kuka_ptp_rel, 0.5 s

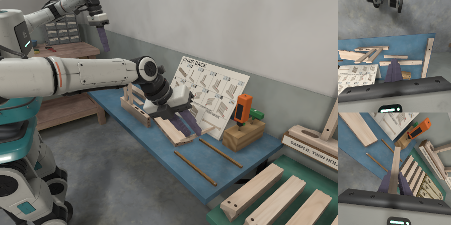R joints 111 71 -119 97 -104 49 -18, 590 -431 193, 58 -2 -82, 63 -63 45, 27. L joints 105 57 -82 110 -81 100 -106, 445 258 311, 16 -3 -99, -33 94 -9, 0. Torso joints 399. Base. Camera 316 -904 563, 33 81 -49, 93 -38 1

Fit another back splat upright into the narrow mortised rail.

R: PTP_REL {A1 5.01, A2 -3.30, A3 -0.61, A4 2.97, A5 0.30, A6 6.04, A7 -15.08}
R: GRIP(0.0)
L: GRIP(0.7)
